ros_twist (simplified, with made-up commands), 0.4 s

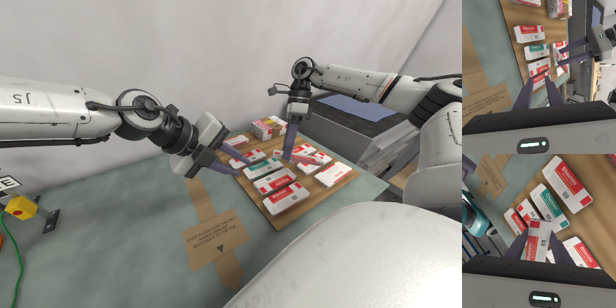R 360 -451 973, -23 30 -93, 55 -75 -37, 57. L 361 -244 1029, -12 -70 -71, -11 -70 71, 32. Base. Camera 139 -51 1314, 62 -46 -64, -59 -81 0

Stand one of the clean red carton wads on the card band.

right_twist: {linear: {x: -0.020, y: 0.122, z: 0.015}, angular: {x: 0.28, y: 0.15, z: -0.63}}
right_gripper: {position: 0.055}
left_twist: {linear: {x: 0.000, y: 0.000, z: 0.000}, angular: {x: 0.00, y: 0.00, z: 0.00}}
left_gripper: {position: 0.032}
cmd_vel: {linear: {x: 0.000, y: 0.000}, angular: {z: 0.000}}
